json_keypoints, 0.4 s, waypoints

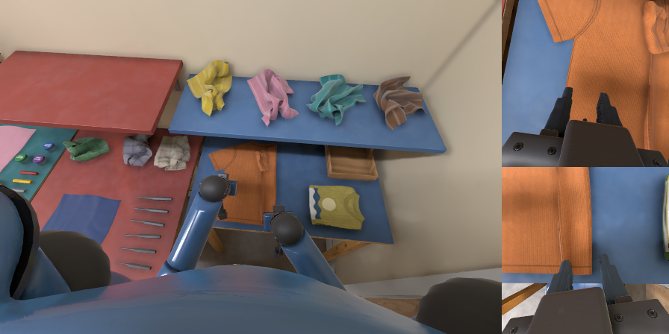R 344 -51 874, 45 7 -89, 17 -99 0, 41. L 440 135 876, 47 0 -88, 0 -100 0, 37. Base. Camera 97 7 1601, 51 6 -86, 11 -99 0
{"right": {"points": [290.0, -60.2, 981.1, 338.5, -21.5, 874.0, 348.6, -81.2, 874.1]}, "left": {"points": [383.3, 135.2, 981.4, 440.1, 106.7, 875.7, 440.0, 163.8, 875.7]}, "base": [0.0, 0.0, 0.000]}

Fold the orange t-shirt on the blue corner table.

{"right": {"points": [297.3, -64.1, 986.9, 346.9, -21.9, 881.6, 360.6, -80.8, 881.9]}, "left": {"points": [336.4, 144.3, 985.9, 380.7, 115.9, 874.4, 380.5, 173.1, 874.4]}}
